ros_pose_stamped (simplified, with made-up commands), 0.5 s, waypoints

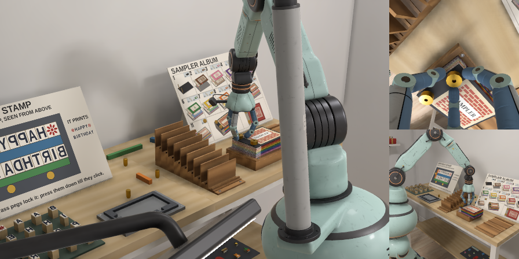R 359 -324 92, 0 0 -100, 15 -99 0, 30, tips 0 -23 146, 20 11 146, -20 11 147. Base. Camera -511 1205 821, 52 -76 -38, -82 -57 1
pose: {position: {x: 0.3590, y: -0.3244, z: 0.0923}, orientation: {x: 0.997, y: 0.073, z: -0.001, w: 0.000}}
gripper: {position: 0.0304}
thumb: {thumb_x: 0.0000, thumb_y: -0.0233, thumb_z: 0.1461}
index: {index_x: 0.0198, index_y: 0.0113, index_z: 0.1463}
middle: {middle_x: -0.0204, middle_y: 0.0115, middle_z: 0.1467}
base: {forward: 0.0000, left: 0.0000, turn_left: 0.000}

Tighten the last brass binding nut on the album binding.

pose: {position: {x: 0.3590, y: -0.3249, z: 0.0922}, orientation: {x: 0.997, y: 0.072, z: -0.001, w: 0.000}}
gripper: {position: 0.0059}
thumb: {thumb_x: 0.0000, thumb_y: -0.0141, thumb_z: 0.1469}
index: {index_x: 0.0117, index_y: 0.0071, index_z: 0.1472}
middle: {middle_x: -0.0135, middle_y: 0.0078, middle_z: 0.1468}
